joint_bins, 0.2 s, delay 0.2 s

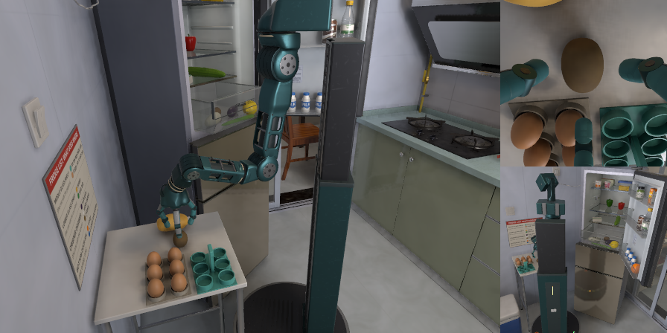R joints -40 4 108 -29 -84 -135, 392 188 896, 0 0 -100, -99 16 0, 70, tips 0 -43 152, 38 22 153, -38 22 152. Torso joints 767. Base. Camera 16 1031 1529, 14 -90 -42, -99 -14 -2

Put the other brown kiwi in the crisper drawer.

128 126 117 127 140 133 117 128 130 128 126 128 128 130 127 128 128 128 128 128
